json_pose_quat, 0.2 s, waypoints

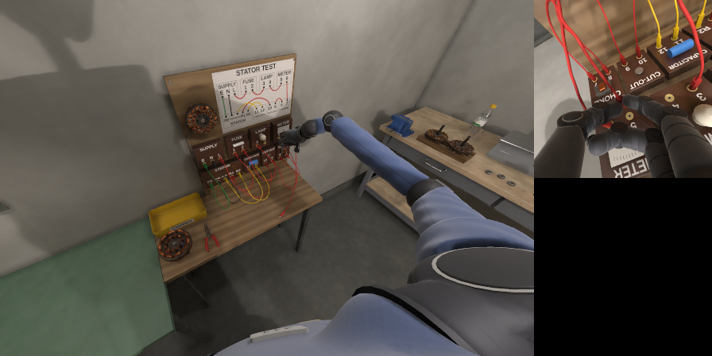R 962 -437 279, 69 14 -71, 19 92 35, 0, tips 0 -12 173, 15 8 173, -15 -25 120. Base. Head -20 45. Camera 133 -37 931, 66 -23 -72, -34 -94 0
{"arm": {"position": [0.962, -0.437, 0.279], "rotation": [0.353, 0.154, 0.913, 0.135], "gripper": 0.000, "thumb": [0.000, -0.012, 0.173], "index": [0.015, 0.008, 0.173], "middle": [-0.015, -0.025, 0.120]}, "base": [0.000, 0.000, 0.000], "head": [-0.342, 0.792]}

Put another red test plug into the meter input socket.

{"arm": {"position": [0.986, -0.439, 0.289], "rotation": [0.337, 0.156, 0.919, 0.132], "gripper": 0.001, "thumb": [0.000, 0.003, 0.165], "index": [0.015, -0.011, 0.163]}, "head": [-0.333, 0.790]}
